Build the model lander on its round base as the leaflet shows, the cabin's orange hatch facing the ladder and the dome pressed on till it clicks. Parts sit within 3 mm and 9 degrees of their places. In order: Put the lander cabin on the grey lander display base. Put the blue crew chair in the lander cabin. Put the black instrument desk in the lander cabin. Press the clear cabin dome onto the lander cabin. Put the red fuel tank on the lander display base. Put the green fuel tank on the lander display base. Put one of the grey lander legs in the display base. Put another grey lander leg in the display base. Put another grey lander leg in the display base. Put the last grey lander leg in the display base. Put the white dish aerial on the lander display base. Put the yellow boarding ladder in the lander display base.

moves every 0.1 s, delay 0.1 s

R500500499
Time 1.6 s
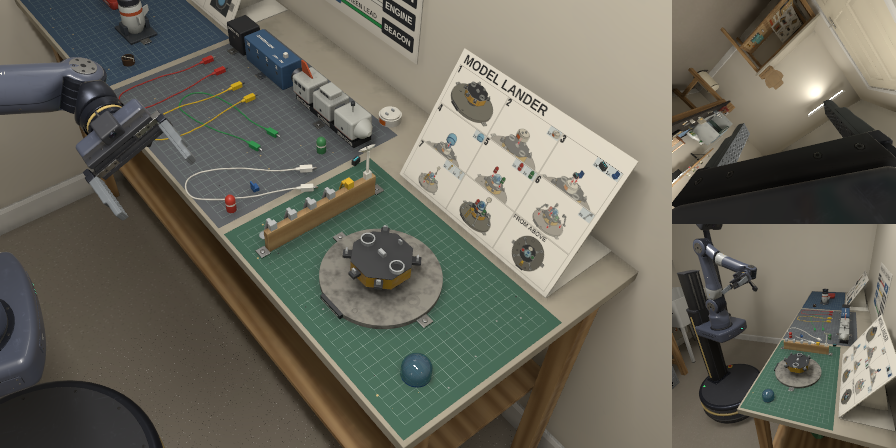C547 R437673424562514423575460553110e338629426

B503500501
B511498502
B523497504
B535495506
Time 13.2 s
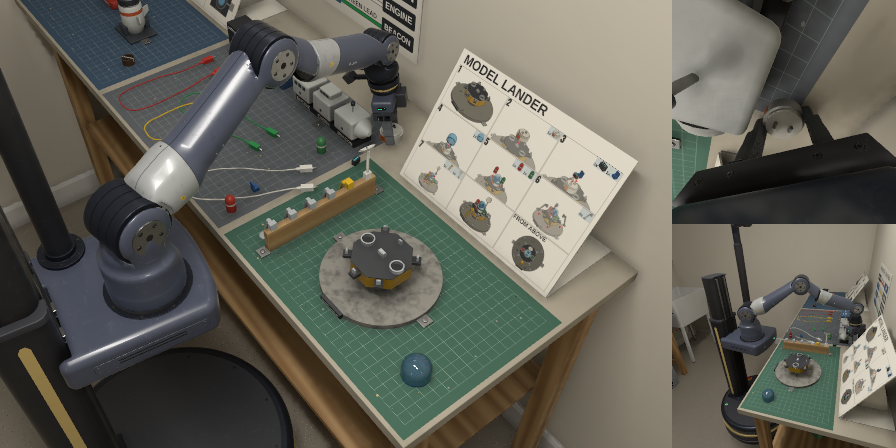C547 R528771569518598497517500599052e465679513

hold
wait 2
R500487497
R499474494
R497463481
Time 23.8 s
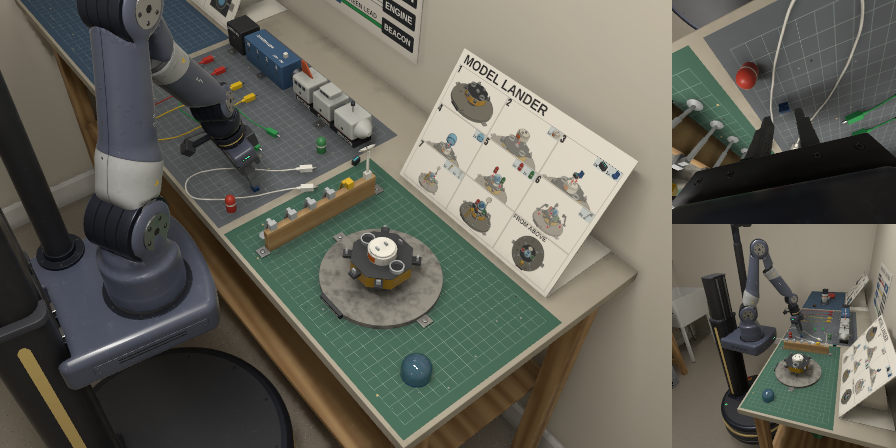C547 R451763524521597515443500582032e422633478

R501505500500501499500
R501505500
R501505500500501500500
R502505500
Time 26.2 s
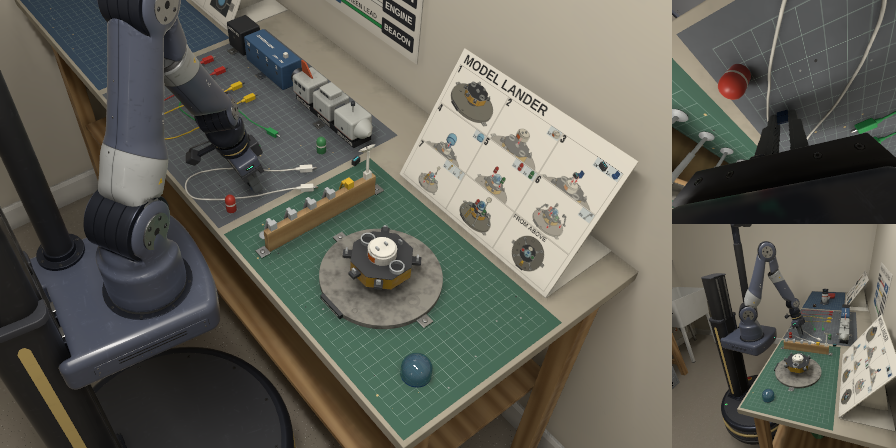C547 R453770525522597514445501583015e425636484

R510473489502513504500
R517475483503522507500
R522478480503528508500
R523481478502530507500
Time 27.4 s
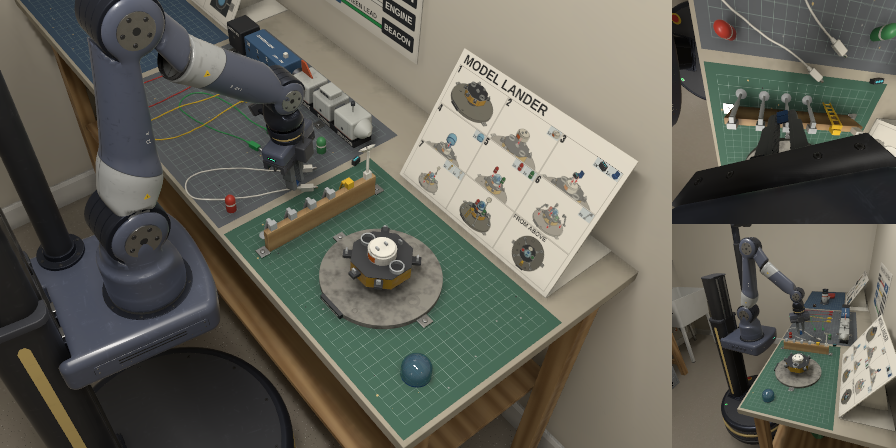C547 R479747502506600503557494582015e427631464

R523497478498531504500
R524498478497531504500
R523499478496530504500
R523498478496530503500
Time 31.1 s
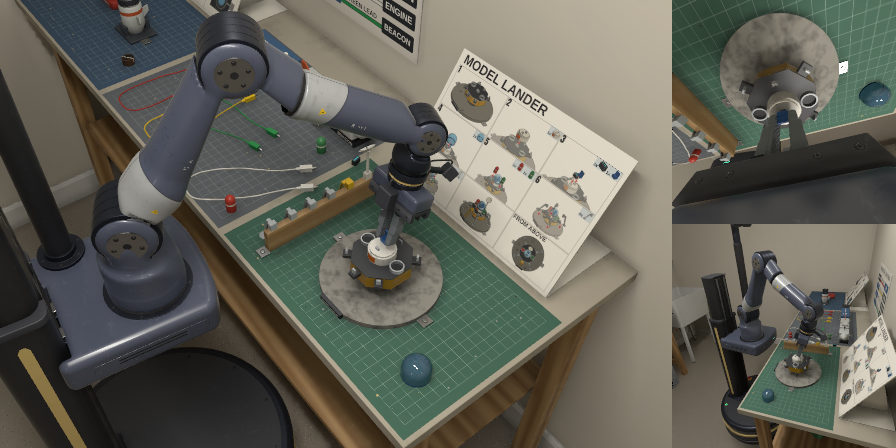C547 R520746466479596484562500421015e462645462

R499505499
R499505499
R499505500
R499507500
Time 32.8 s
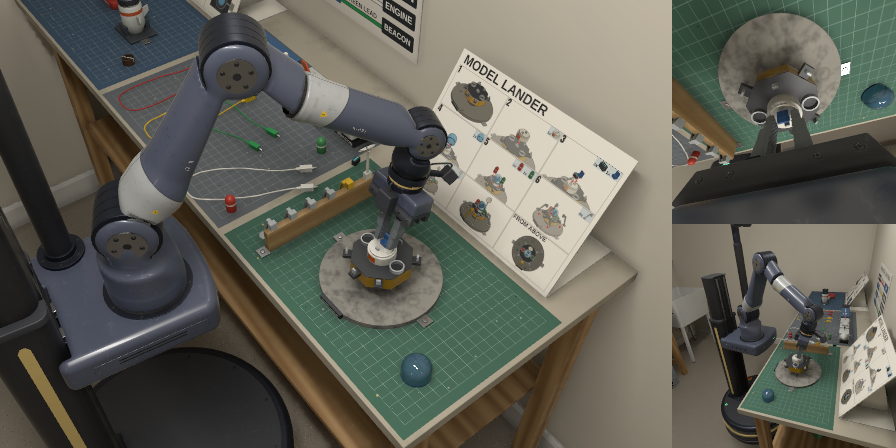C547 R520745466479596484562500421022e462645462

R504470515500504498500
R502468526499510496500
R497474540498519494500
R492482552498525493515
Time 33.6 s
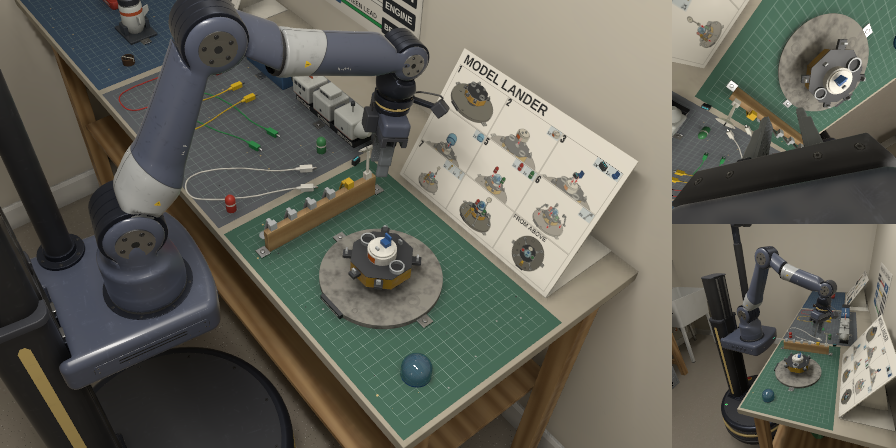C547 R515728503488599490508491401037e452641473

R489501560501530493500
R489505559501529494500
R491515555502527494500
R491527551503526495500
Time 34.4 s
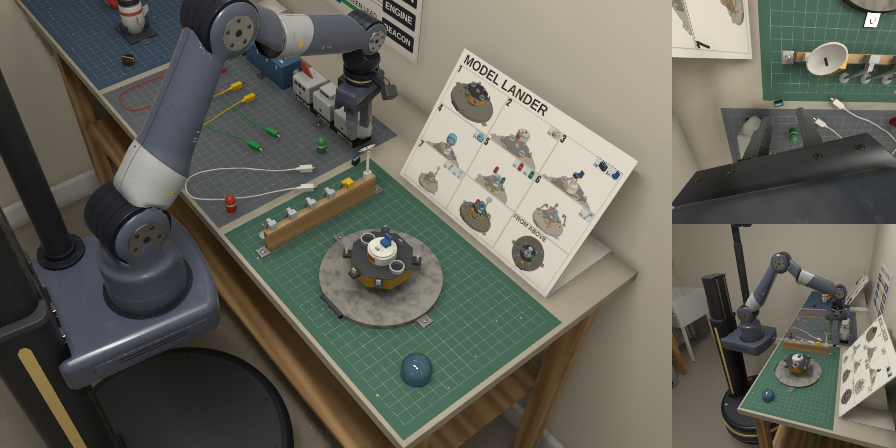C547 R507751544499600499442498419037e454651494

R498540508501505499500
R499527502
R500513499
hold
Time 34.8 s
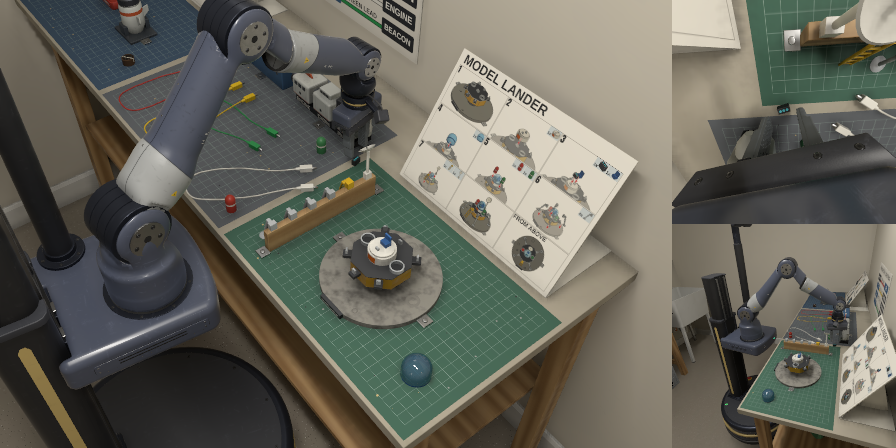C547 R506764546499600499438499422037e458657498

R500499499
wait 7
R500499498
hold
hold
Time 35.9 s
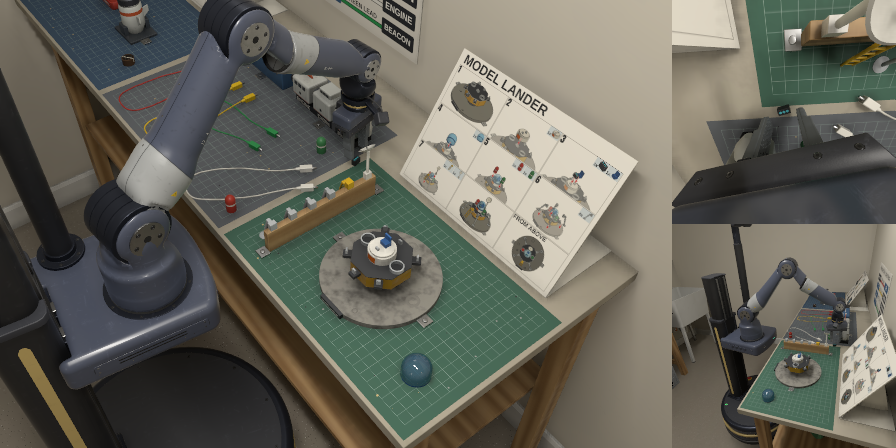C547 R507764546500600500438499421037e458657498

R499499499
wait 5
R500508499501500499500
R501516498501499499500
R500519498
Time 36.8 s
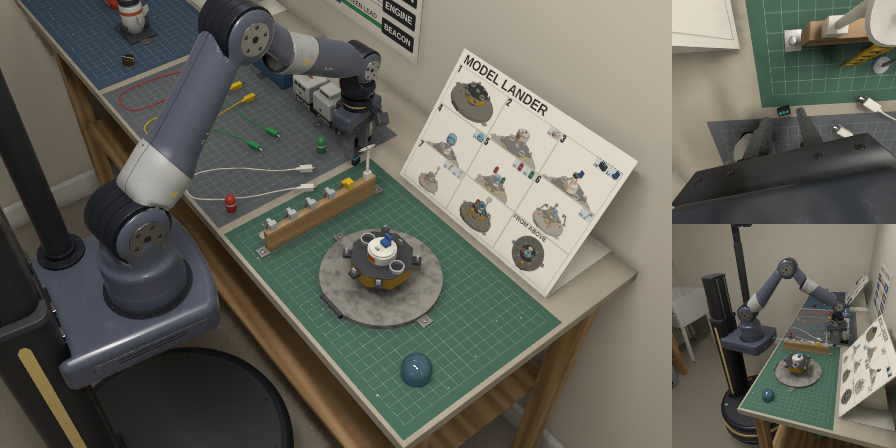C547 R507766546500600500438500421037e458658499

R500516499
R499509499
hold
hold
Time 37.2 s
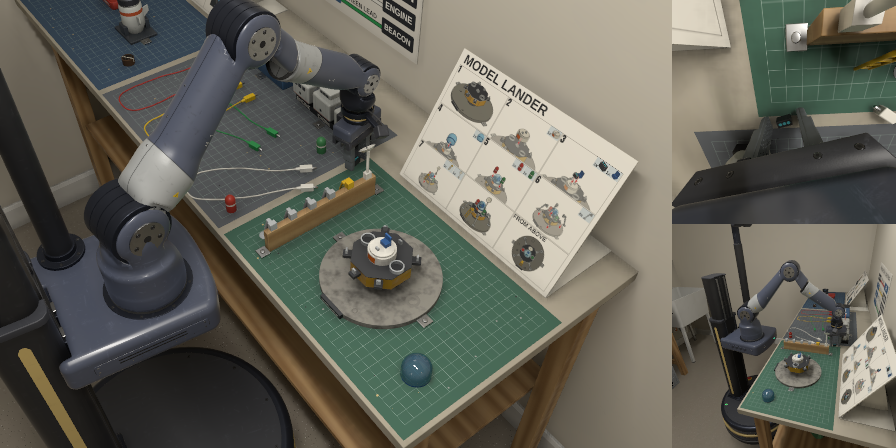C547 R507772546500600500439500421037e460660500

R500499499
R500499499500500500463
hold
hold
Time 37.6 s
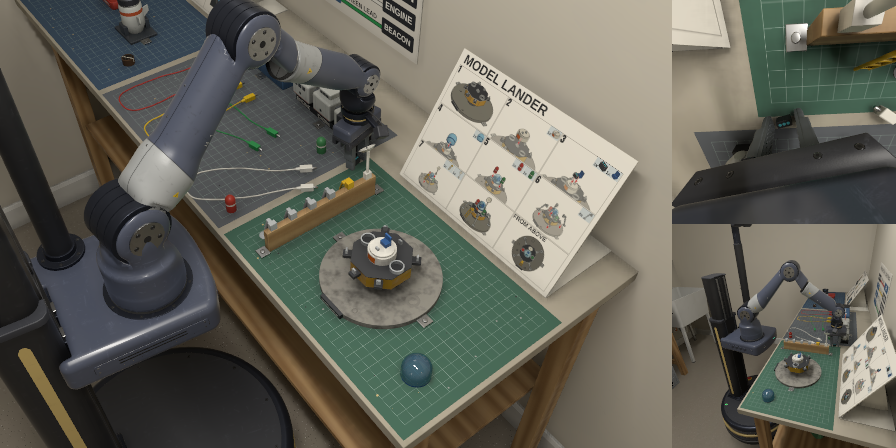C547 R507772546500600500439500421022e460660500

hold
hold
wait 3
R499487498
R500473497500501500500
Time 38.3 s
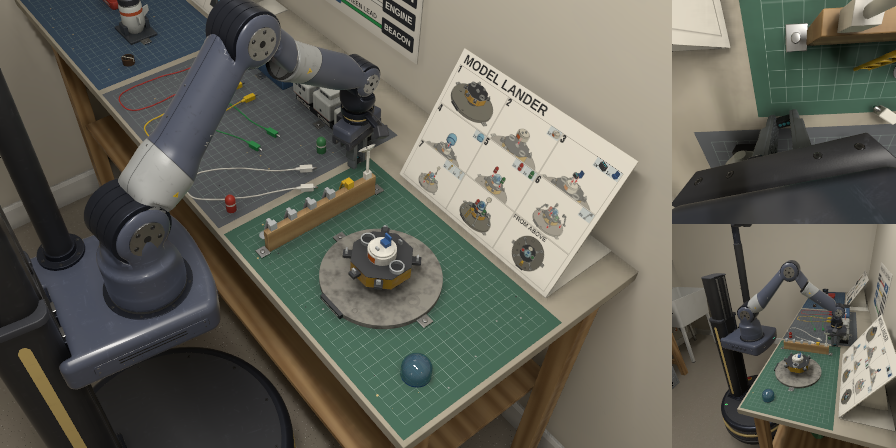C547 R507771546500600500439500421019e459659499

R500459492501504500500
R501450486500508500500
R501445481500511500500
R501444478500513500500
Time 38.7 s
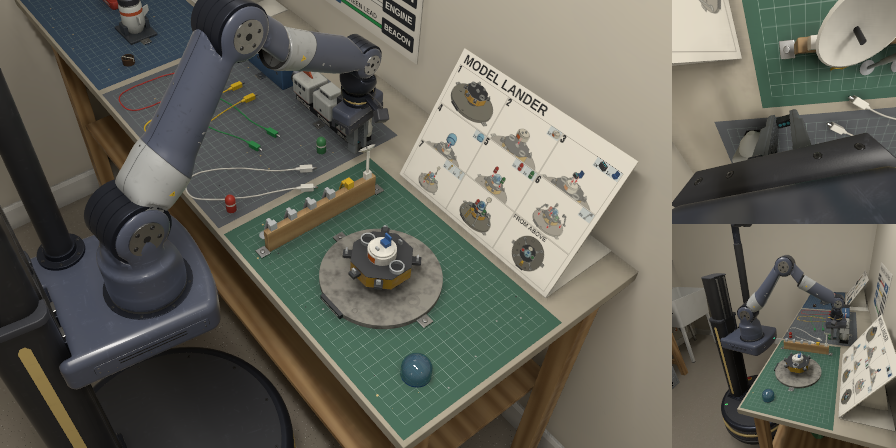C547 R507753542501600501432501426019e453649491

R502449470500518500500
R503453462500523501500
R503466455500527501500
R503477450499531500500
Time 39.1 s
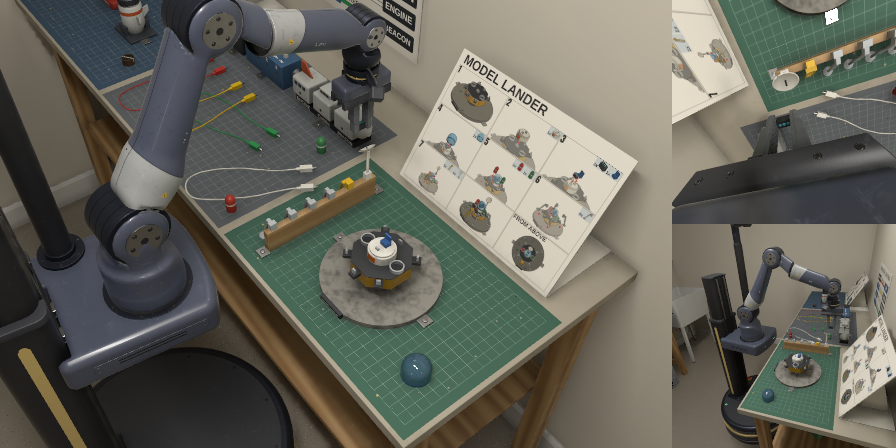C547 R509732528500600501414501449019e446640478

R504488448499532500500
R504495448500532500500
R504500448500533501500
R503504449499532501500
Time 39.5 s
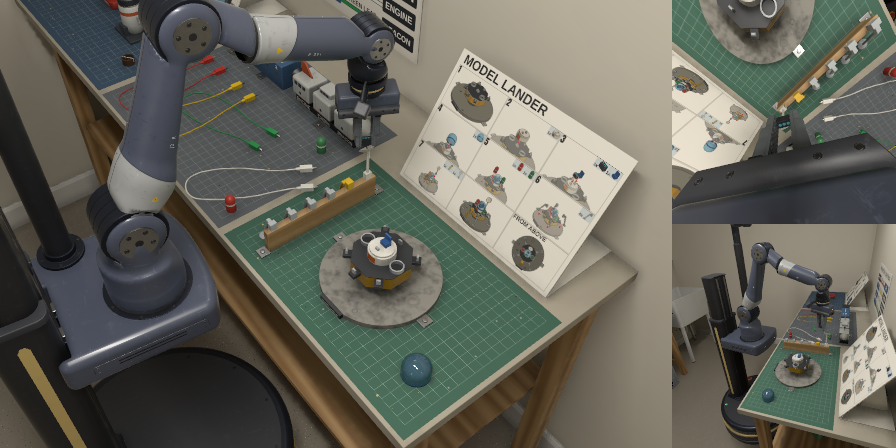C547 R511727506501600501400501495019e442636468

R504508448499532500500
R504510449499531500500
R504514448499532500500
R504518448500532500500
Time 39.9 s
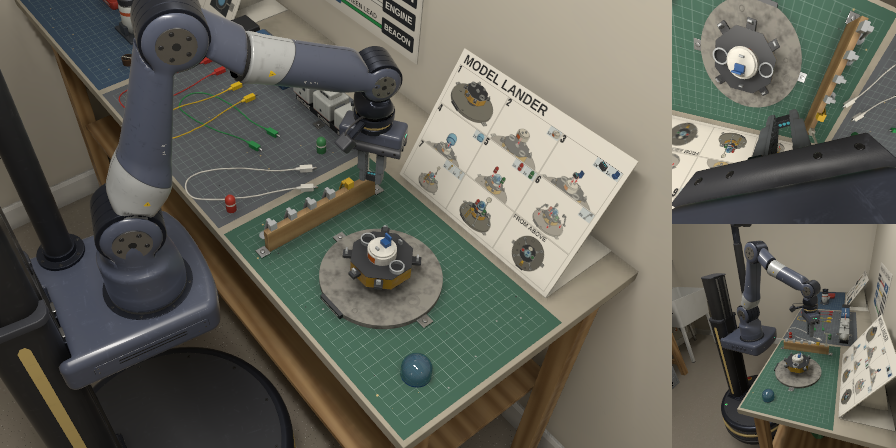C547 R514731484500600501410500543019e442635461

R503521451500530500500
R502523458499526500500
R501523473499517500500
R501520488499508500500
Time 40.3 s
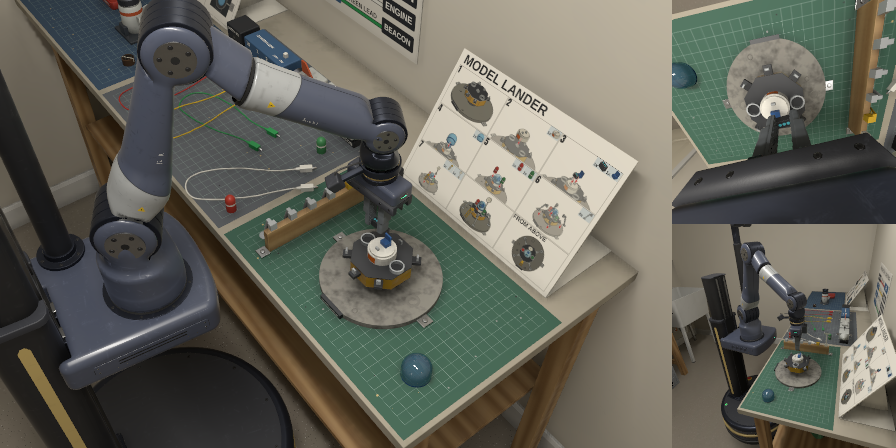C547 R516741464500600501435499576019e446636456

R500513496
hold
hold
hold
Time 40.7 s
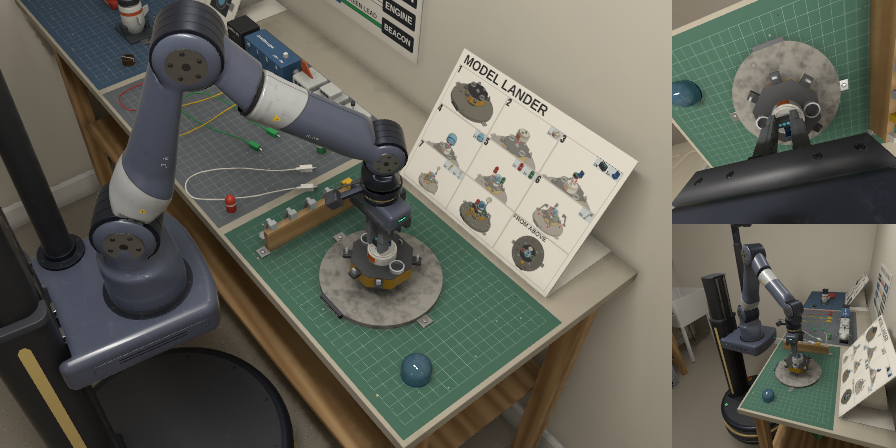C547 R516745462500600500438500579019e448637456

hold
hold
R500500501
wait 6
R500500500500500499500
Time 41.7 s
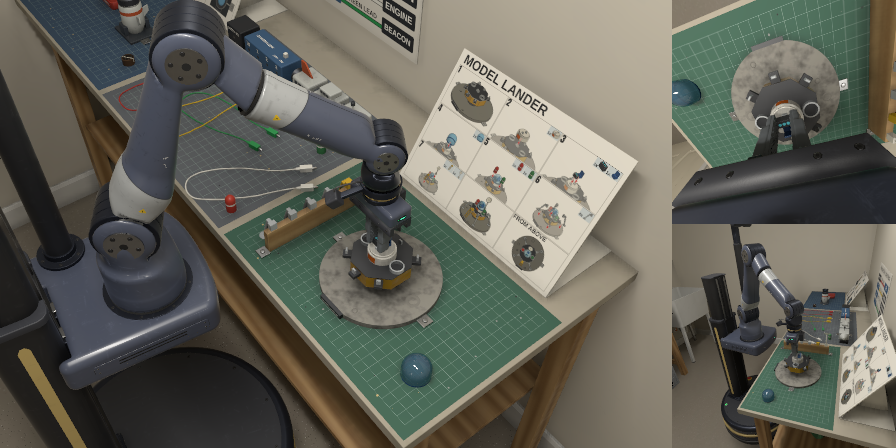C547 R516745463500600500438500579019e448637456

R500502501
R500503501
R500505500
R499505499
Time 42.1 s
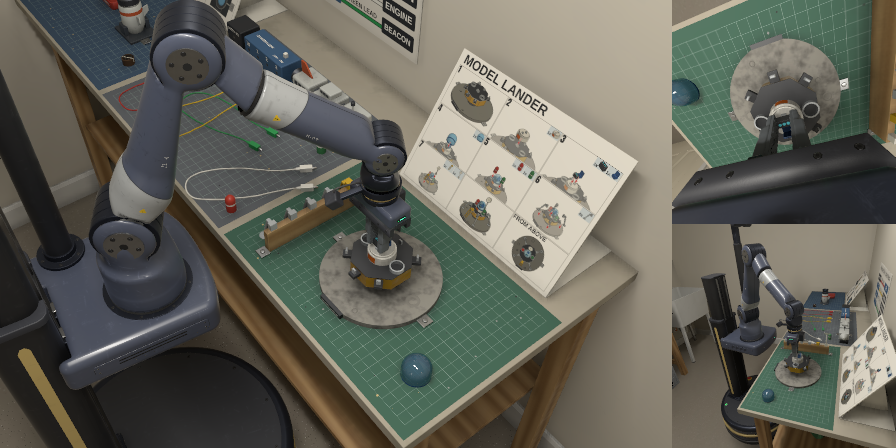C547 R516747463501600500438501579019e449637456

R499506499
R499507500
R500500500
R500500500500500500500
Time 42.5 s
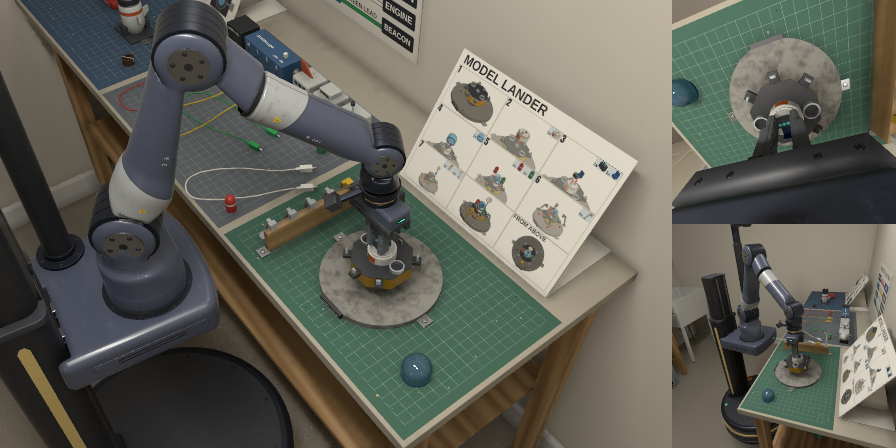C547 R516747463501600500438501579019e449638456

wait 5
R499501499
hold
R499502499
hold
R499503500
R499503499
hold
R499502499
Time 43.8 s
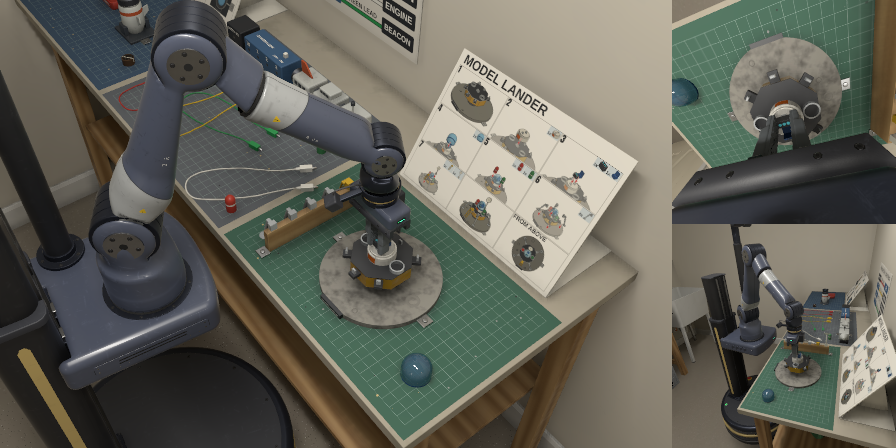C547 R516747463502600500438501579019e449637456

hold
R498502500
R499503501
R500503500
R501502500
hold
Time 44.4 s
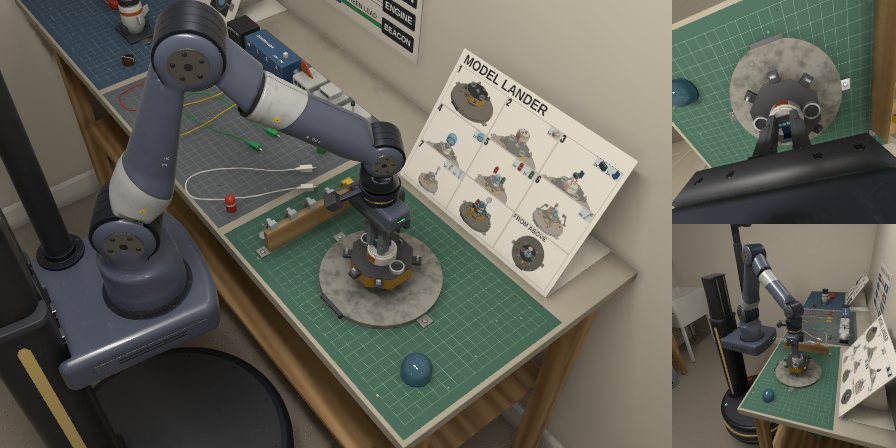C547 R516747463501600500438501579019e449638456

R501503500
R501503499
R501502498
R500502498
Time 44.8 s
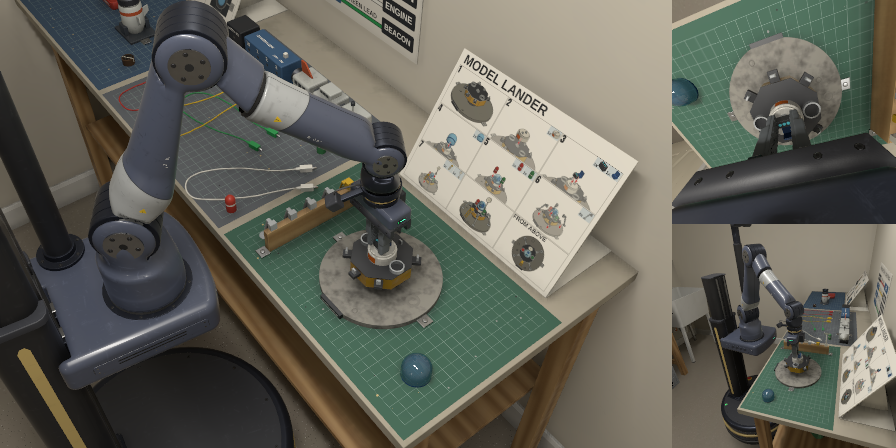C547 R517747463501600500438501579019e449638456

R499503498
R498502498
R497502498
R496503499
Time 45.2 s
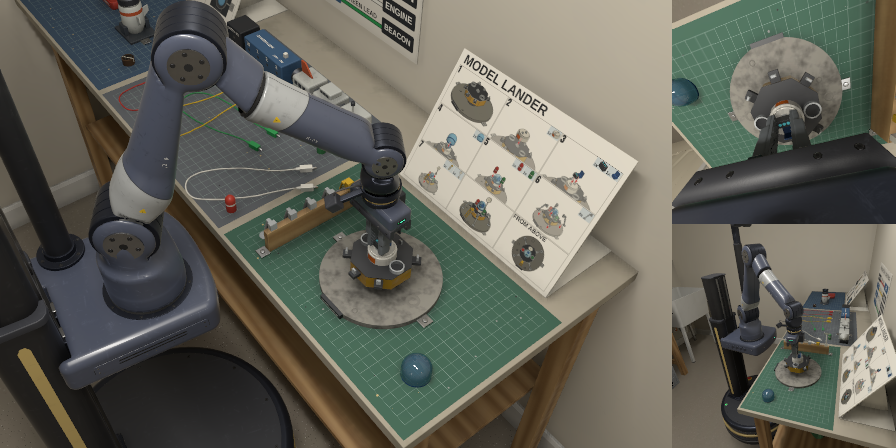C547 R516747463501600500438501579019e449637456

hold
R501501500
hold
R501501500
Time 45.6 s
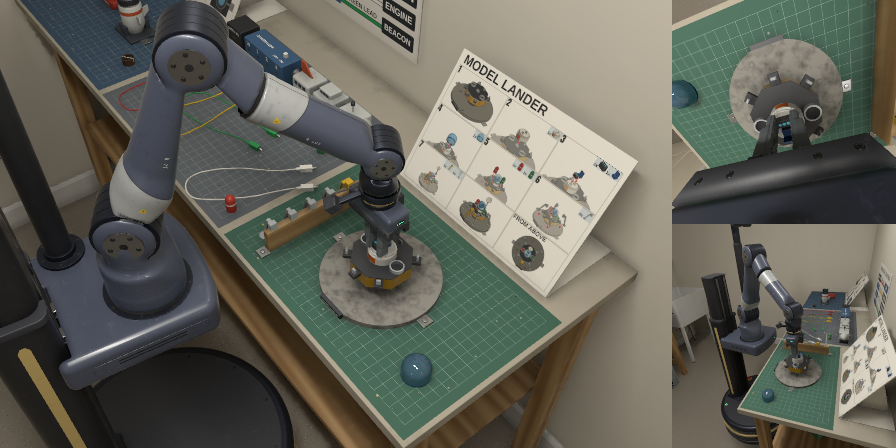C547 R516748463501600500438501579019e449638456

R500503500
R500504500
R500505500
R500506500
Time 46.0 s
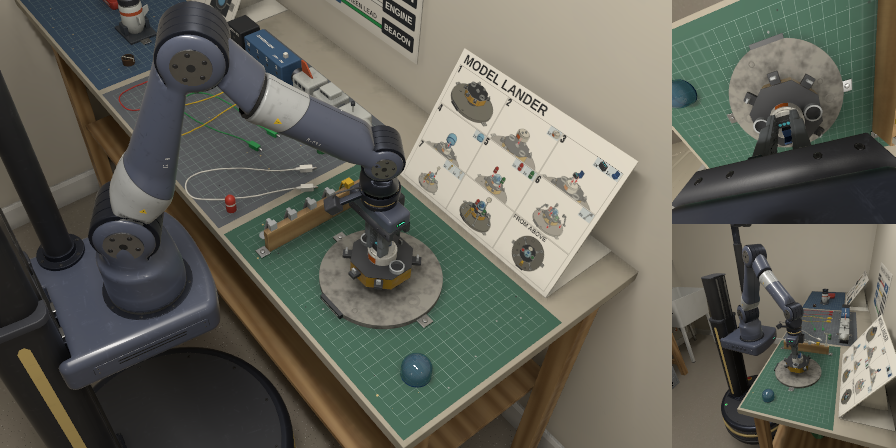C547 R516749463501600500438501579019e450638456

hold
R499506499
R499505499500500501500
hold
R499504500
R500500500500500500500
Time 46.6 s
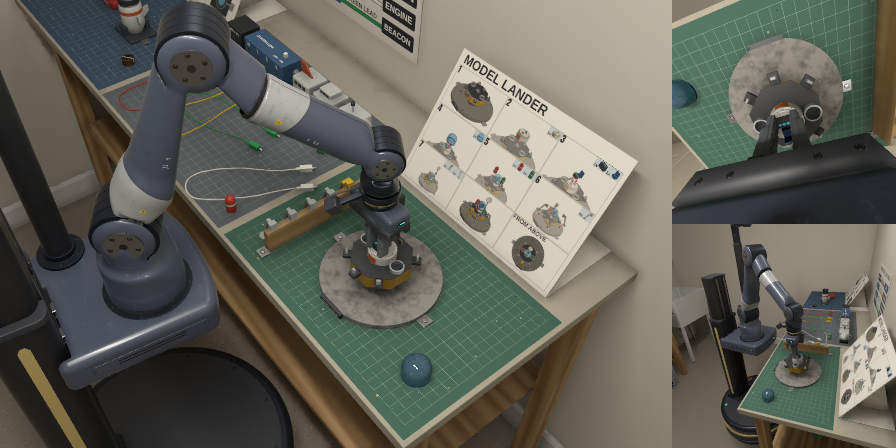C547 R516749463501600500438500579019e450638456

hold
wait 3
R500500499500500500510
R500500499500500500507
hold
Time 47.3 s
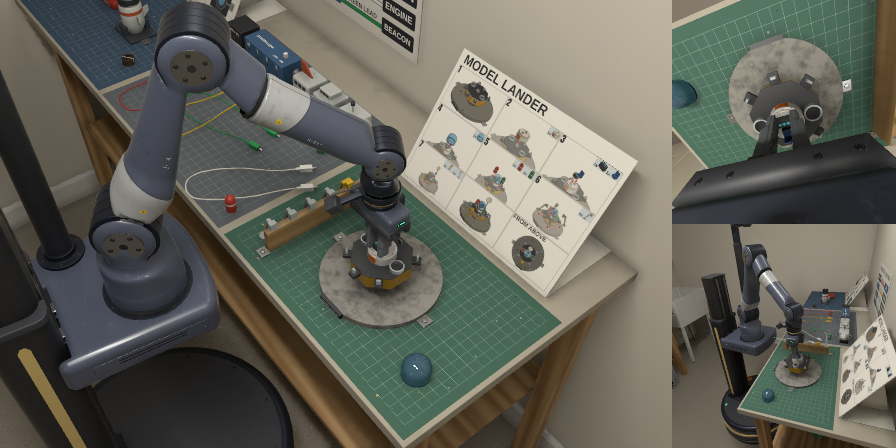C547 R516749463501600500438500579024e450638456

hold
R499498500
R499489500
R500479498500501499500
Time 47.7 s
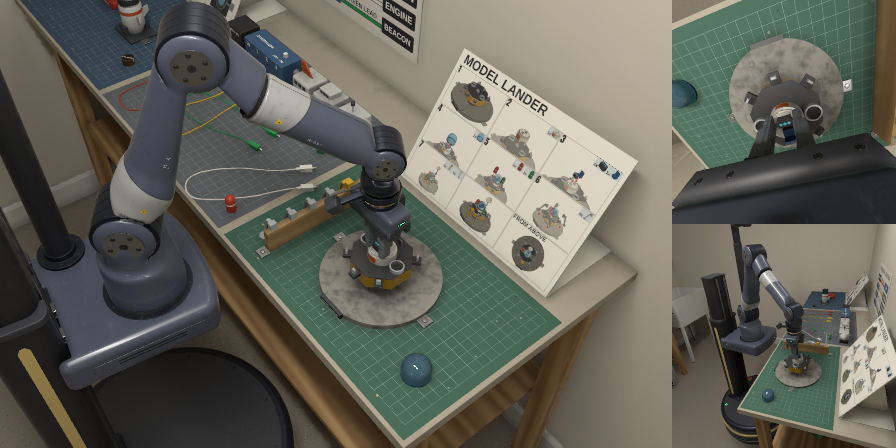C547 R516747463501600500438500579026e449637456

R502475486500506495500
R503477470500511490500
R505486455501517485500
R507495446503521481540
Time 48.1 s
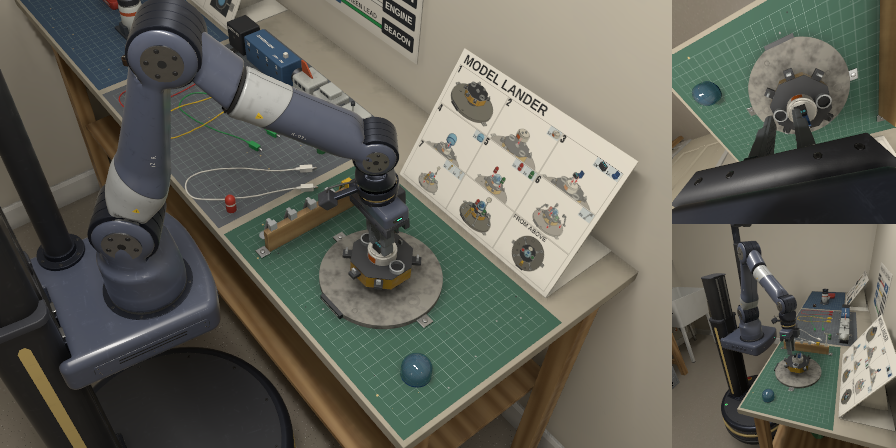C547 R518738451515599500452507587026e439634452

R508502442504523480540
R507508441505522480540
R507520446506520481539
R506530453507517483500
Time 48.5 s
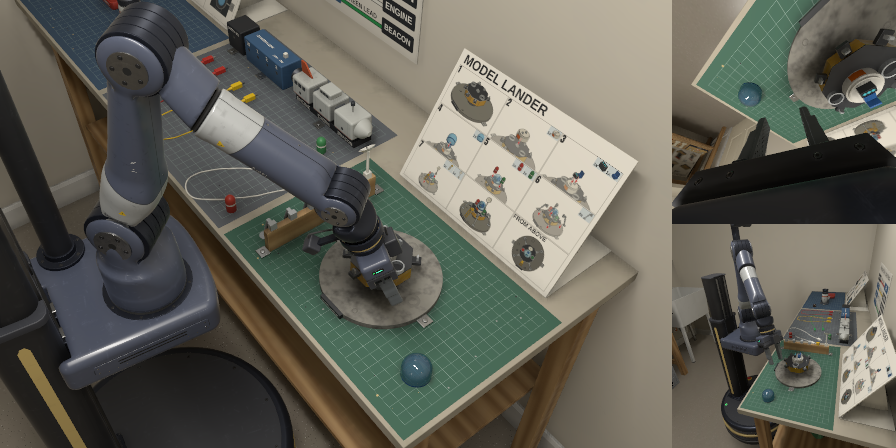C547 R522742427542591500484507598055e437633445

R505531464505513487500
R505528473503510491500
R504526479503507493500
R505524485502505495500
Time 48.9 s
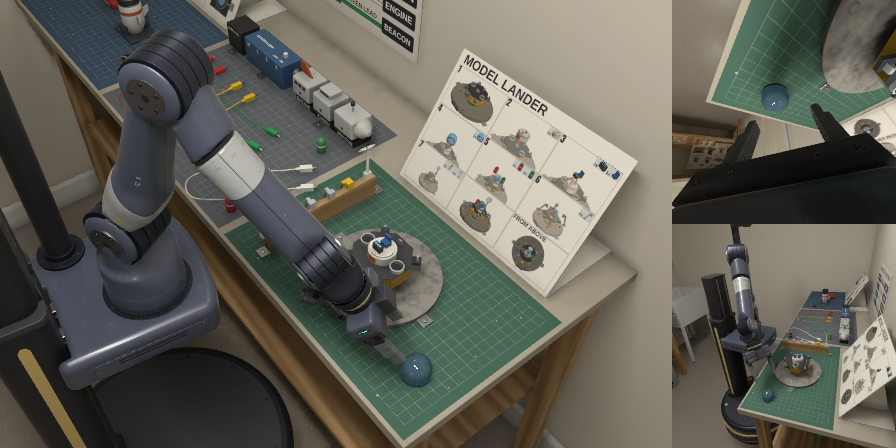C547 R525754415555583500500501600076e447638436

R506521492
R505514498500501499500
hold
hold
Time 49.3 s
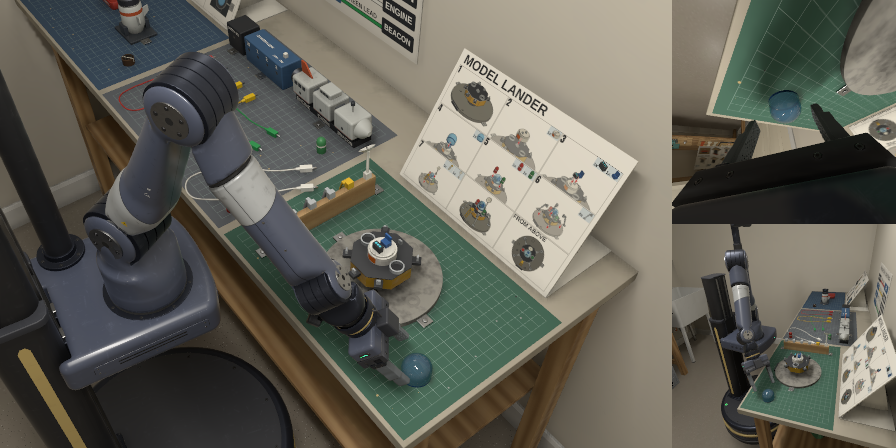C547 R527761413557582499503500600076e452642433

hold
R500500500
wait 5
R504506501
R509513501
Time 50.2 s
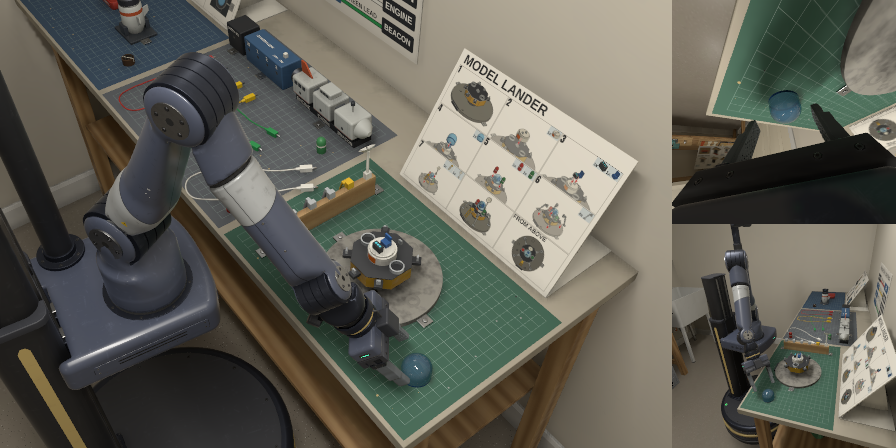C547 R527761413557582499503500600076e453642432

R512517501499500500500
R511517500
R510514500
R508511500
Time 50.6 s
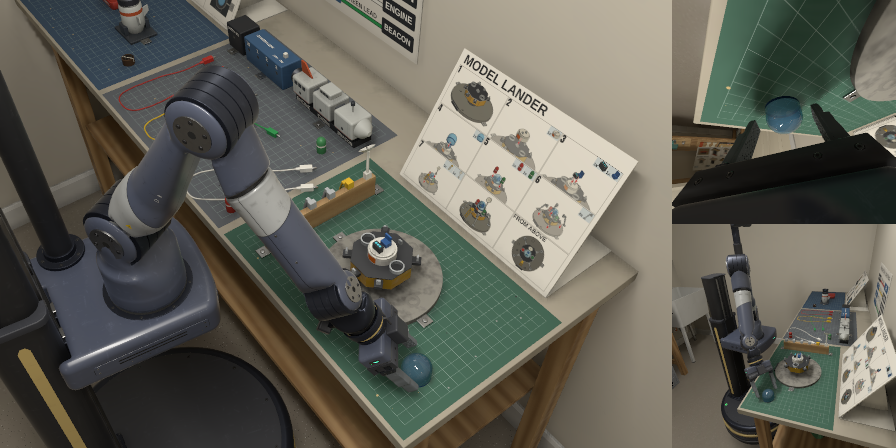C547 R532768413557582498503501600076e461647431

R504505500
R501502500
hold
hold
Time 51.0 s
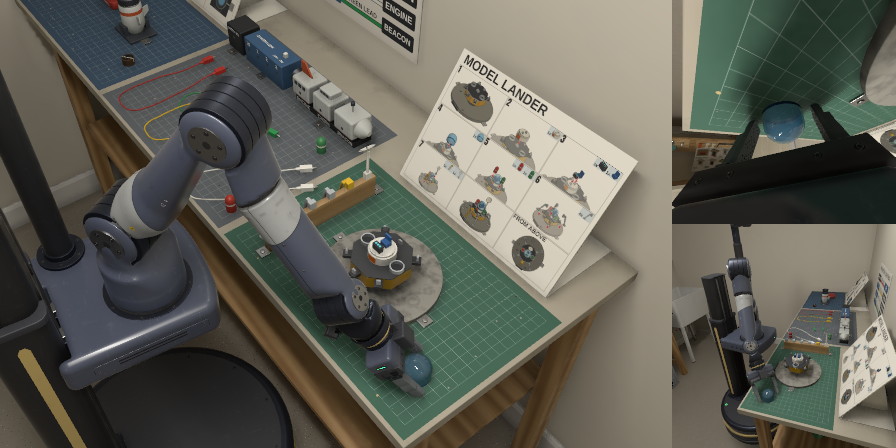C547 R534770413557582498503501600076e463649430

R499499500500500500460
R499499500500500500460
R500499500500500500460
R500500500500500500460
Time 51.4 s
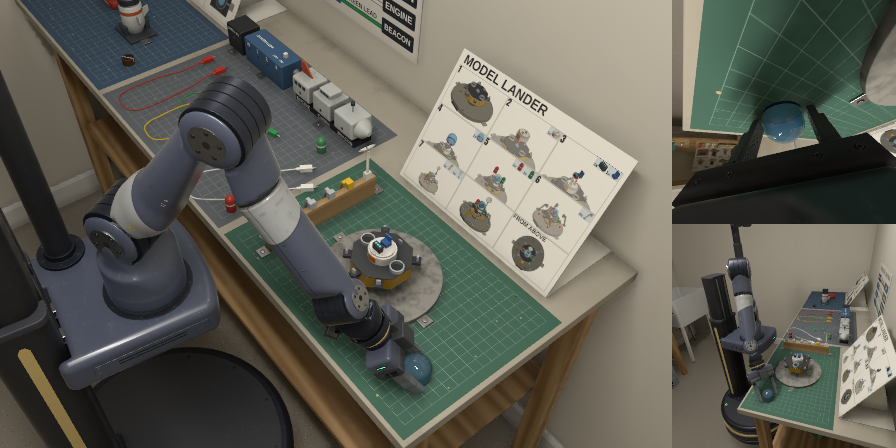C547 R534770413557582498503501600055e463649430

R499500500500500500460
R499500500500500500490
R500500500500500500490
R500500501500500500490
R500500501500500500490
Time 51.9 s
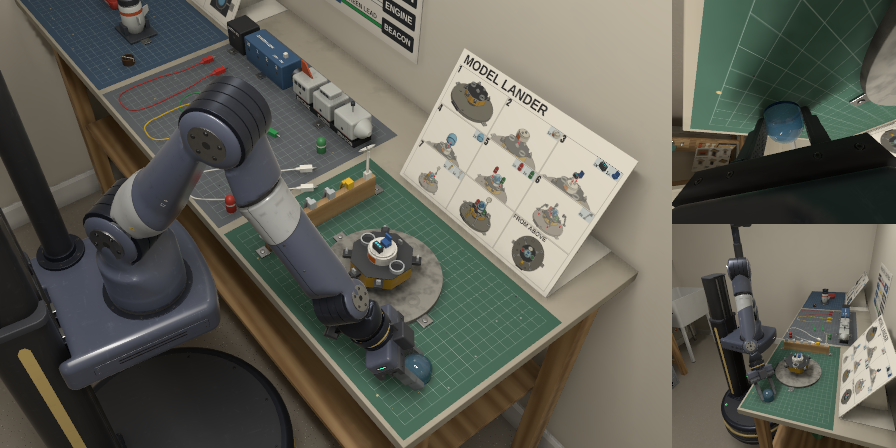C547 R534770413557582498503501600048e463649430

hold
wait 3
R499489501
R499477503
R497466510500498500500
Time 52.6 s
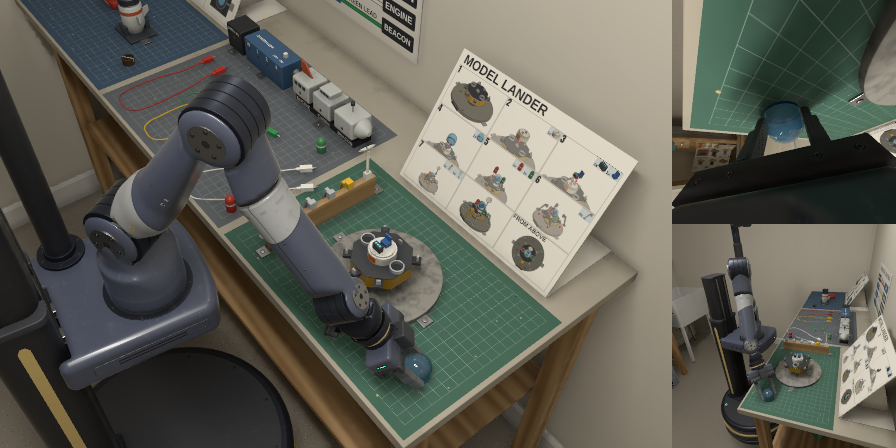C547 R534767413557582498503501600048e459646432

R495459519500496500500
R493456527500495500500
R493458532501494501500
R491461538501492501500
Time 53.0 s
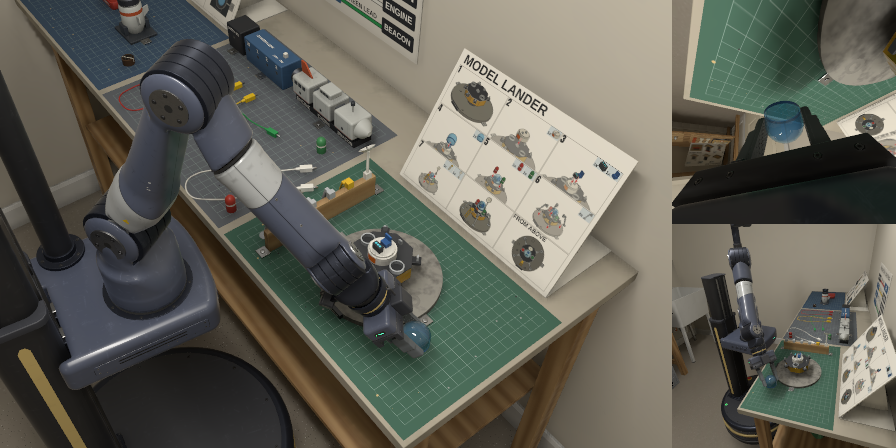C547 R531750422557582501497501600048e445636441

R490467543500492500500
R488475549500491500500
R487484553501490500500
R487493555501489500500
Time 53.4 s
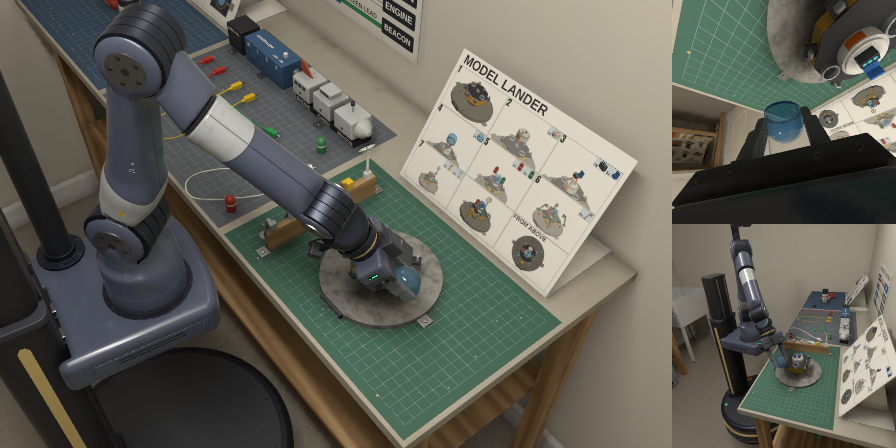C547 R525737444556582509483501598048e431631449

R488500554501489500500
R490509545501491500500
R492517535501493500500
R496520518
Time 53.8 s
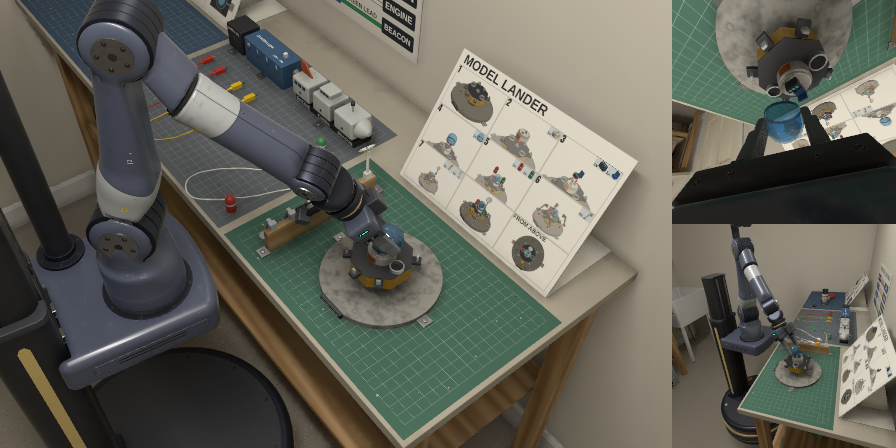C547 R520739462555582516471501596048e430631453

R498520506
R499512500
hold
R500500499
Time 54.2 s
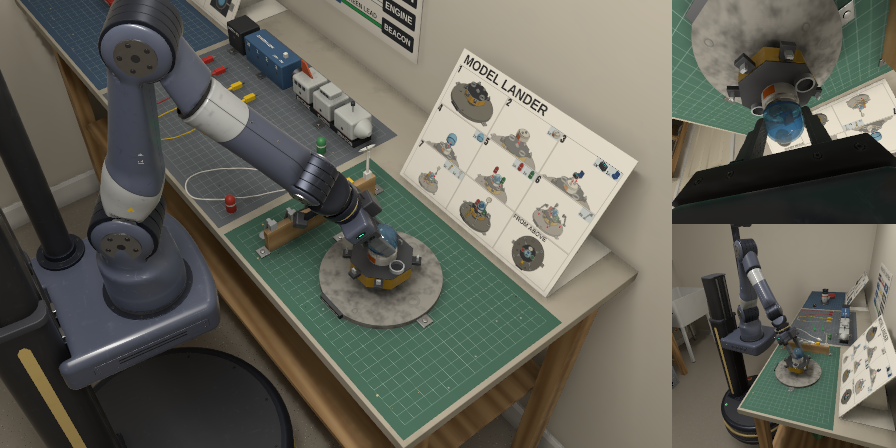C547 R519745465554582518469500595051e434632453

hold
hold
hold
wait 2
R500501500
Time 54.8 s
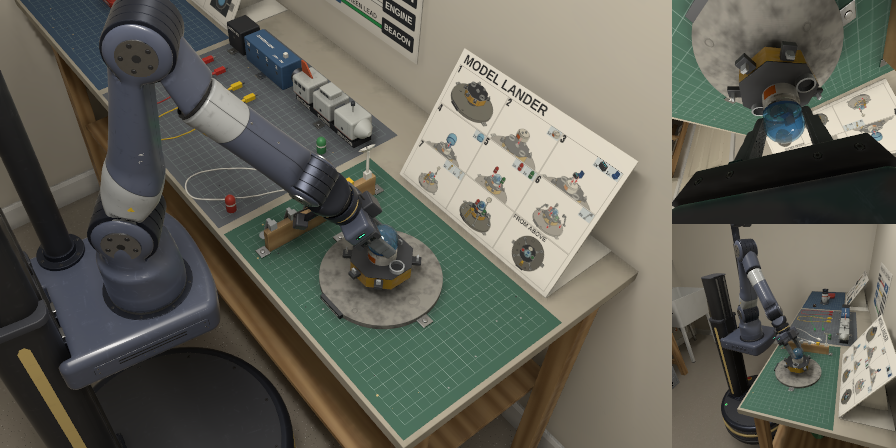C547 R520745465554582518469500595052e435632453

R500503501499499499500
R500505501
R500505500
R500505499
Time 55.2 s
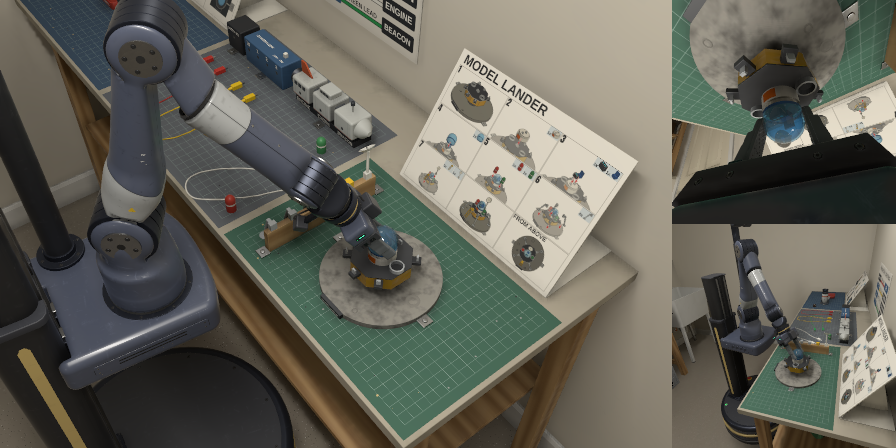C547 R520747465555582518468501595052e436633453

R500506499
R500506500
R500507500
R500509500
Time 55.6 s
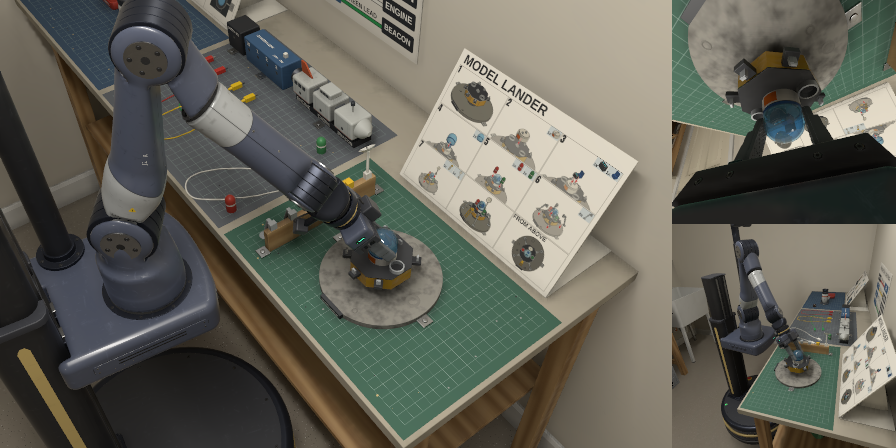C547 R520748465556581518468501595052e438633453

R500512500
R501500500500500500500
R500500500
hold
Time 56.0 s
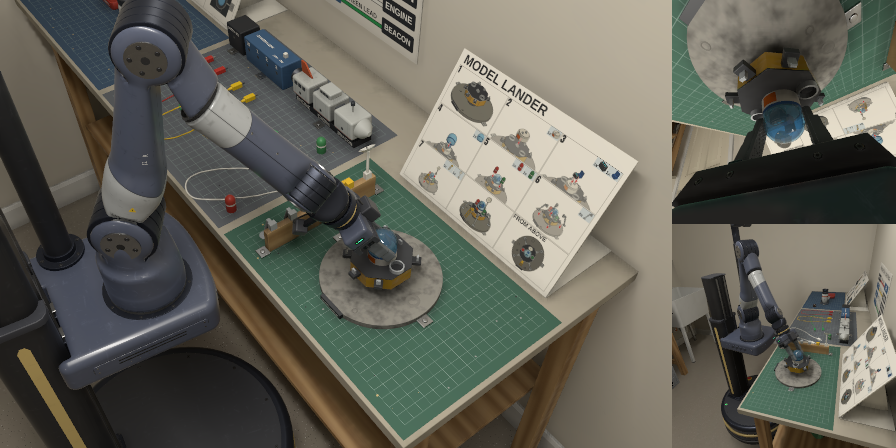C547 R520748465556581518468501595052e437633453

hold
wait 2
R500500500500500501510
R500500499499500501508
hold
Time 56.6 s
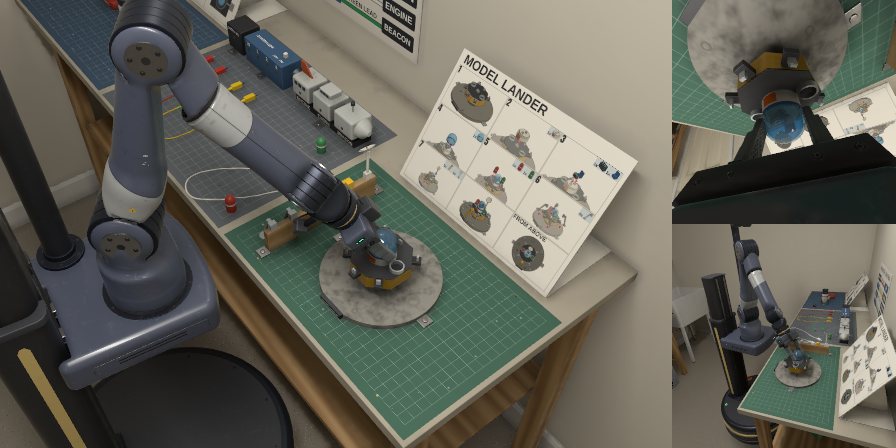C547 R520749465555582518468501595061e438633453

R500500500500500500500
R498497500
R493489498
R486479496
